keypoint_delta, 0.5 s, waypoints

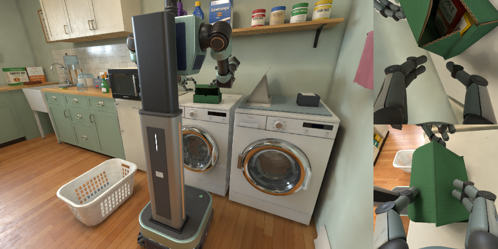R 197 194 1430, -68 71 20, 35 7 93, 69, tips 0 -44 145, 12 42 147, -12 42 147. L 50 213 1517, 78 45 43, -49 87 -2, 39, tips 0 30 146, 12 -25 146, -12 -28 147. Base. Camera 1195, -1 35 94, 100 3 0

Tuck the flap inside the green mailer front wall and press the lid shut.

R501500500501501505498500496t500501501i500501500m500500500 L557484580464547446484576440t500497500i500500500m500503501 B500500500
